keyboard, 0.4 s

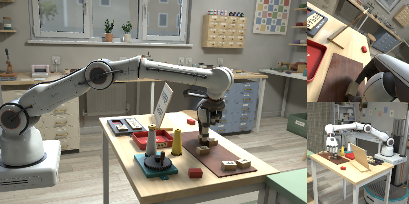R 222 397 1046, 2 100 0, 3 0 100, 19, tips 21 37 176, 22 94 178, 9 61 96, -14 57 86, -30 57 77. Camera 435, 1 24 97, 100 -3 0

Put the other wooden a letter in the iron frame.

> d1 r25 s2 e1 l1 x15 middle 0 1 -5 ring 0 1 -4 little -1 1 -4
